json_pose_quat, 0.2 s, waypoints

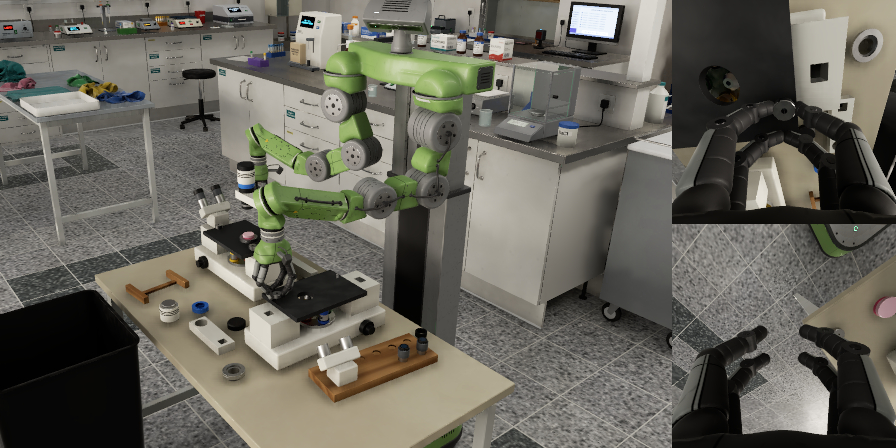R 179 -569 97, 0 1 -100, 58 81 0, 35, tips 18 -26 146, 18 25 147, -18 25 147, -18 -26 147. L 571 128 154, 0 0 -100, 99 -14 0, 18, tips 19 16 146, 18 -17 146, -18 -6 142, -18 6 142. Base. Camera 1373 1385 976, -57 -72 -39, -79 62 2
{"right": {"position": [0.179, -0.569, 0.097], "rotation": [0.002, -0.306, -0.952, -0.002], "gripper": 0.035, "thumb": [0.018, -0.026, 0.146], "index": [0.018, 0.025, 0.147], "middle": [-0.018, 0.025, 0.147], "ring": [-0.018, -0.026, 0.147]}, "left": {"position": [0.571, 0.128, 0.154], "rotation": [0.001, -0.756, -0.655, -0.001], "gripper": 0.018, "thumb": [0.019, 0.016, 0.146], "index": [0.018, -0.017, 0.146], "middle": [-0.018, -0.006, 0.142], "ring": [-0.018, 0.006, 0.142]}, "base": [0.000, 0.000, 0.000]}

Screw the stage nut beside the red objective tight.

{"right": {"position": [0.179, -0.568, 0.098], "rotation": [0.001, -0.306, -0.952, -0.002], "thumb": [0.018, -0.025, 0.147]}, "left": {"position": [0.562, 0.132, 0.154], "rotation": [0.001, -0.902, -0.432, -0.001], "gripper": 0.003, "thumb": [0.019, 0.002, 0.140], "index": [0.018, 0.003, 0.138], "middle": [-0.018, 0.003, 0.139], "ring": [-0.018, -0.003, 0.139]}}
